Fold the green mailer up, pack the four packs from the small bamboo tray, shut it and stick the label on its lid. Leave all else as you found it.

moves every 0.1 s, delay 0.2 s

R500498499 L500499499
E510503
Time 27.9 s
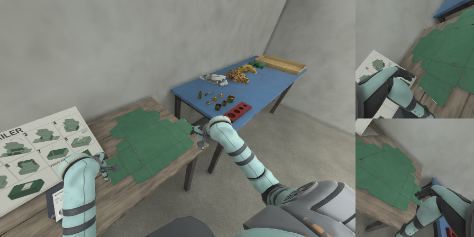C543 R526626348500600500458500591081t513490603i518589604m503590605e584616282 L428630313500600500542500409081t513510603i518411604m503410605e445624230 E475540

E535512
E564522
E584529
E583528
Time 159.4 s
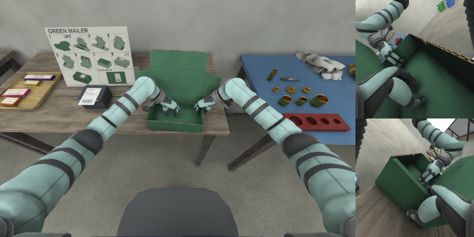C556 R529633347496600500401496513004t514532603i520548604m504549603e591590284 L491634346500600500400500500021t512477605i518443606m504444605e428594289 E500548

L499469495
L501464494t500502500
L508465491501497497500
L517469486501494493500
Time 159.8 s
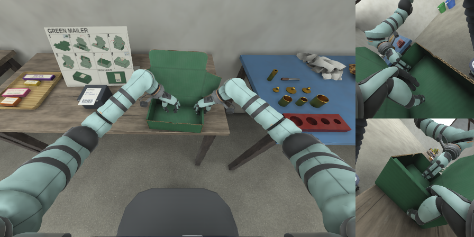C556 R529633347496600500401496513004t513532603i519548604m504549603e591590284 L491623345500600500400500500021t512477605i518443606m504444605e425591290 E500548

L525479481501491490500
L531488479502489488500
L534493479502488487500e513525482
L537496480502488487500e519527480
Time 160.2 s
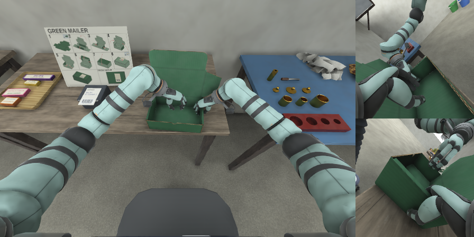C556 R529633347496600500401496513004t513532603i519548604m504549603e591590284 L501612339511599503401511489022t512478604i518443606m504444605e423591289 E500548

Rm500494497 L542501483502489487500e525525480
L542504486502490488500e528522481
L526503491501494493500e519513488
L508500496e508504496
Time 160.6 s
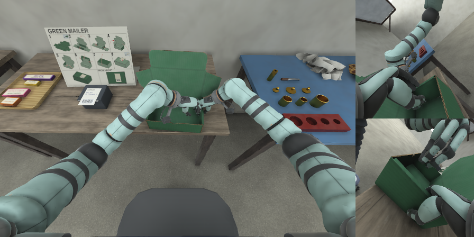C556 R529633347496600500401496513004t513532603i519548604m504549603e591590284 L519611331529595509409531473022t512478604i518443606m504444605e430602281 E500548

hold
hold
hold
hold
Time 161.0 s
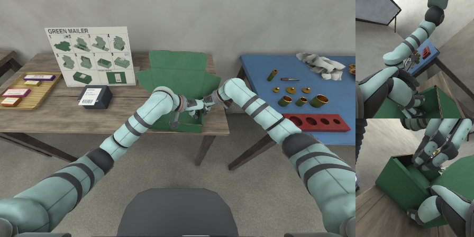C556 R529633347496600500401496513004t513532603i519548604m504549602e591590284 L523612330532594511411534470022t512478604i518443606m504444605e435606278 E500548

L499500499
hold
Rt503523489m500493497
L499499499
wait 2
L499505500
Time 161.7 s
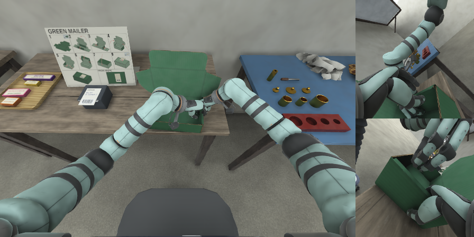C556 R529633347496600500401496513004t513532603i519548604m503549602e591590284 L523612330532594511411534470022t512478604i518443606m504444605e435606278 E500548

Rm501492496 L499512500
L499511500
L499507499
L499505499
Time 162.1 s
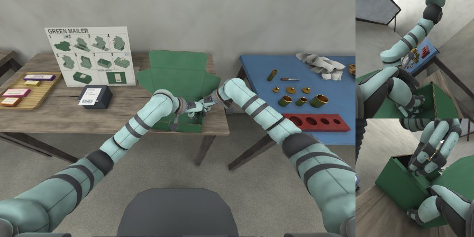C556 R529633347496600500401496513004t513532603i519548604m504549602e591590284 L523616330533594511411534470022t512478604i518443606m504444605e435607277 E500548

L499508499m500500501e496499501
L500510499
L500511499
L500512500
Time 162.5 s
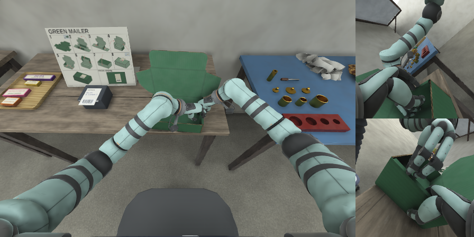C556 R529633347496600500401496513004t513532603i519548604m505549602e591590284 L523617331534593512411536470023t512478604i518443606m504442604e434607277 E500548

L500511500m500501503
hold
hold
Rt502512495i499493497m500496498 Li500501499m500502504
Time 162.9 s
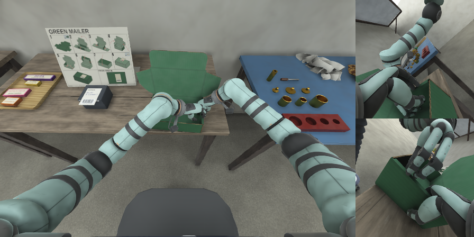C556 R529633348497600500401497513004t513532603i519548604m505549602e591590285 L523618331534593512412537471023t512478604i518443606m503442603e434607277 E500548

Rt500501500i500499500m500499500
Rt500499500i500501500m500501500 Lm500502504
Rt500498500i500501500m500502500 Lm500501504
Rt500498500i500502500m500502500
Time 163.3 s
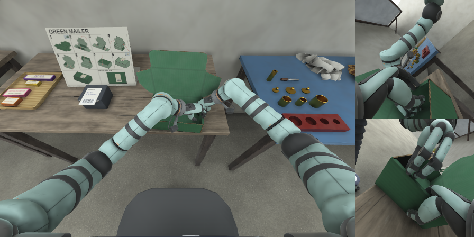C556 R529633348497600500401497513006t513531603i519549604m505550603e591590285 L523618331535593512412537471022t512478604i518443605m503443604e434607277 E500548

Rt500498500i500503500m500503500
Rt501497500i500503500m500502500
Rt501498500m500500499
Rt500496500m500499500
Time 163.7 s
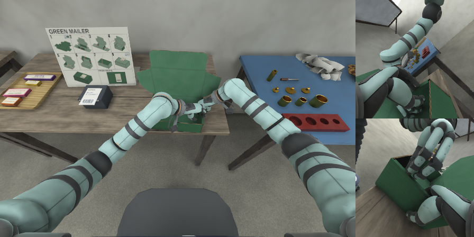C556 R529633347497600500401497513011t512529603i519552604m505553603e591590285 L523617331535593512412537471022t512478604i518444605m503443605e434607277 E500548

Rt500496501i499502501m499501502
Ri499503501m499503502
Rt500497501m499503502
L500508500
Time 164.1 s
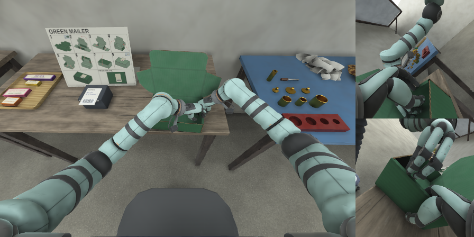C556 R529633348497600500401497513018t513524604i518555605m504554604e591590285 L523617331535593512412537471022t512478604i518444605m503443605e434607277 E500548

Rm500502501 L500502500
R500499500i500501500 L501496500i500500501
L500490500
R500495499 L495483500499498501500m500500501
R499488498 L487478501499496501500m500500498
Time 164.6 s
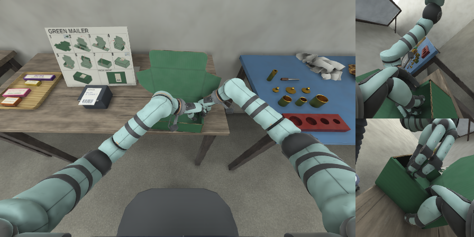C556 R529633347496600500401496513021t513522604i518556605m504556605e591590284 L523616330533594511411535470021t512478604i518444605m503444607e433606277 E500548

R499483498 L475480503499493501500
R499479498 L463485505499489501500m500499498
R500473499 L455488508498487501500m500499499e474500492
R499465499 L452489509498486501500e474499492
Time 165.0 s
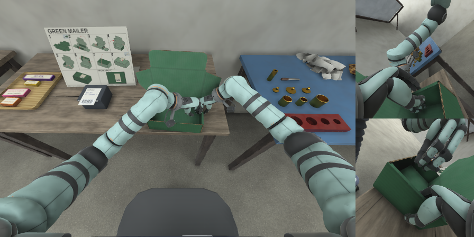C556 R529629347496600501401496513022t513522604i518557605m504557605e592589284 L517609332531594512413533464021t512478604i518444606m503444606e429604279 E500548

R503461498500502500500 L452489509498486502500e473497492
R509463496500505500500 L452489509498486502500
R514471494500510501500 L452489508498485502500
R517482492501515501500 L452490506498485502500
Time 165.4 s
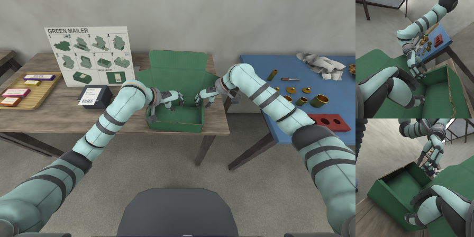C556 R529615346497600501401497514022t513522604i518557605m504557605e596582287 L496604336527595516422531446022t512478604i518444606m503444605e417603275 E500548

R520490491501517501500 L452491503498485502500
R522493491501518501500 L453492499497484502500e477496486
R523493490501518501500 L454493495497483502500
R523493490501518501500e519499479 L454495492498483502500
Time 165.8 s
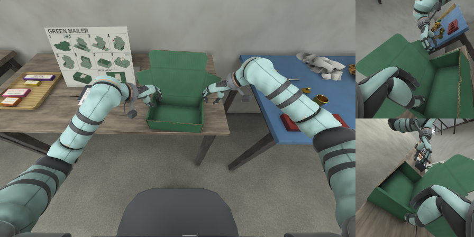C556 R537606344496600503406495534022t513522604i518557605m504557605e606578281 L474600339520596518436527428022t512478604i518444606m503443605e404600271 E500548

R523494490501518501500 L454496490498483502500
R523494490501518501500 L454496489497482502500
R522494491501518501500 L454496488497482502500e481494479
R522494491501518501500 L454497487497482502500e483494478
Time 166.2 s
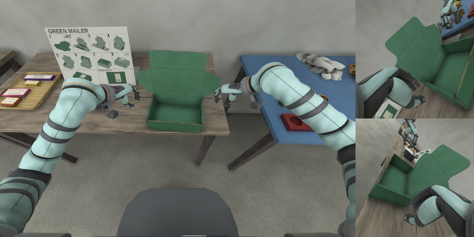C556 R547603340496600506420493559022t513522604i518557605m504557605e615577271 L453598336513597519456523413022t512478604i518444606m503443605e393598262 E500548

R523494490500519501500 L454497488497482502500e482491478
R523493490500519501500 L454496488497482503500e483490479
R523493491501518500500 L454496488497482503500e485490480
R523494491501518500500 L455497488497482502500e486490480
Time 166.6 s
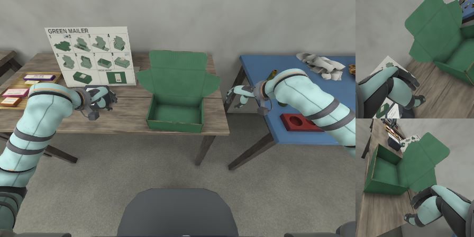C556 R558601336496600508440491580022t513522604i518557605m504557605e623573262 L433596331506598517481518403022t512478604i518444606m503443605e384595252 E500548

R522494491501518501500 L465497490498486501500e490492485
R522493490501518501500 L483498495
R523493490501519500500
R523494491501519500500
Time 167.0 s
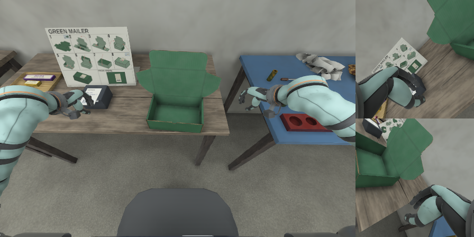C556 R568599333497599511465489593022t513522604i518557605m504557605e628569253 L414595326500599514506514401022t512478604i518444606m503443605e379590243 E500548

R523494491501518501500e505493486
R523494490501518501500
R518495492501514500500
R508497496
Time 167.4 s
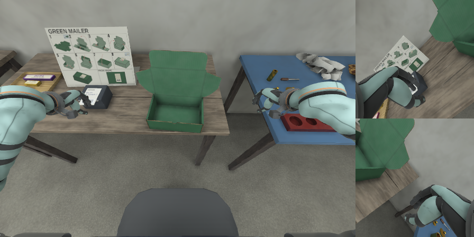C556 R578596329499599513493487599022t513522604i518557605m504557605e631564246 L413595326499599514507514401022t512478604i518444606m503443605e378590242 E500548

R501498499500502500500
hold
R500499499
E509497
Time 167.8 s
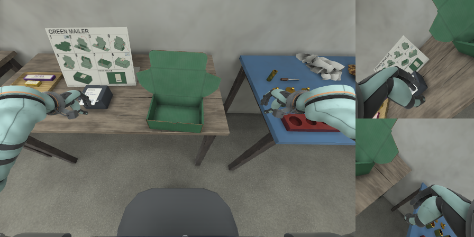C556 R583595327501599514506486599022t513522604i518557605m504557605e632562244 L413595326499599514507514401022t512478604i518444606m503443605e378590243 E500548

E533488
E564475
E590465
E599461
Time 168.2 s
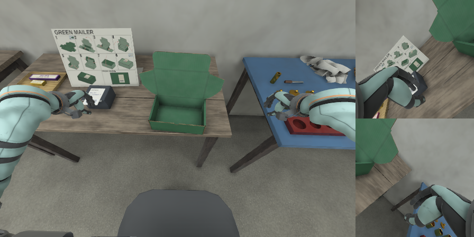C555 R587596323501599514510486598022t513522604i518557605m504557605e633563237 L417596330500599514502514401022t512478604i518444606m503443605e379591248 E503547

E588466
E558478
hold
hold
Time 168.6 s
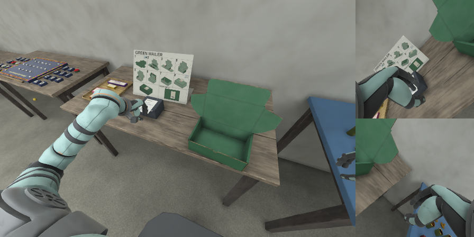C545 R616599281507599512547486587022t513522604i518557605m504557605e626566184 L462599351505599513464514408022t512478604i518444606m503443605e395594290 E525538

hold
hold
hold
hold
